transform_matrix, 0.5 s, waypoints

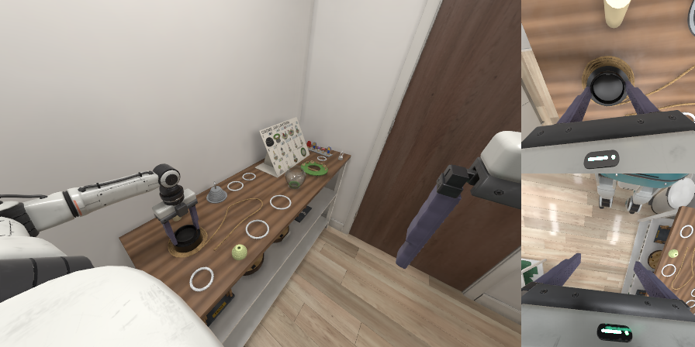R 366 -70 376, 0 0 -100, 0 100 0, 128. L 292 559 48, 0 0 -100, 100 2 0, 81. Base. Head 40 32. Camera 138 58 590, 65 55 -53, 64 -77 0
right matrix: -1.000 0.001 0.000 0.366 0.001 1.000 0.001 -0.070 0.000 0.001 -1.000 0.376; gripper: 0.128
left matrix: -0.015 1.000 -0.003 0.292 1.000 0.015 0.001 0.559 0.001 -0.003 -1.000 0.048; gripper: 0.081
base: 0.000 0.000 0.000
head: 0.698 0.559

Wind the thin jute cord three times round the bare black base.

right matrix: -1.000 0.001 0.000 0.366 0.001 1.000 0.001 -0.070 0.000 0.001 -1.000 0.377
left matrix: 0.838 0.545 0.000 0.293 0.545 -0.838 0.001 0.559 0.001 -0.001 -1.000 0.048; gripper: 0.071
head: 0.697 0.559
